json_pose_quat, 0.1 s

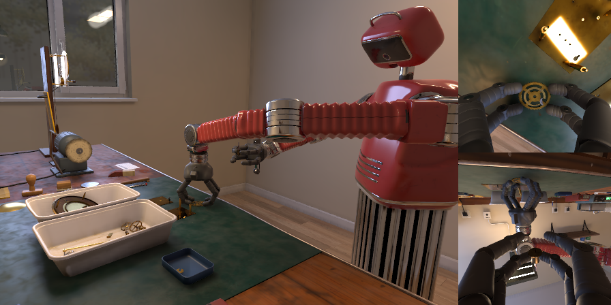R 522 -94 141, 50 86 0, -86 50 0, 31, tips 18 -23 147, 18 23 146, -18 14 144, -18 -12 144. L 644 29 -2, 0 0 -100, 100 0 0, 36, tips 19 26 130, 18 -26 130, -18 -26 130, -18 26 131. Camera 440 992 375, 11 -97 -20, -99 -11 2
{"right": {"position": [0.522, -0.094, 0.141], "rotation": [0.613, -0.354, 0.613, 0.351], "gripper": 0.031, "thumb": [0.018, -0.023, 0.147], "index": [0.018, 0.023, 0.146], "middle": [-0.018, 0.014, 0.144], "ring": [-0.018, -0.012, 0.144]}, "left": {"position": [0.644, 0.029, -0.002], "rotation": [0.002, 0.709, 0.706, 0.000], "gripper": 0.036, "thumb": [0.019, 0.026, 0.130], "index": [0.018, -0.026, 0.130], "middle": [-0.018, -0.026, 0.130], "ring": [-0.018, 0.026, 0.131]}}

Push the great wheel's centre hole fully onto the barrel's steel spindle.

{"right": {"gripper": 0.030, "thumb": [0.018, -0.024, 0.146], "middle": [-0.018, 0.001, 0.139], "ring": [-0.018, -0.001, 0.138]}, "left": {"position": [0.644, 0.029, 0.003], "rotation": [0.001, 0.709, 0.705, -0.001], "gripper": 0.021, "thumb": [0.018, 0.017, 0.126], "index": [0.018, -0.009, 0.123], "middle": [-0.018, -0.009, 0.123], "ring": [-0.018, 0.008, 0.123]}}
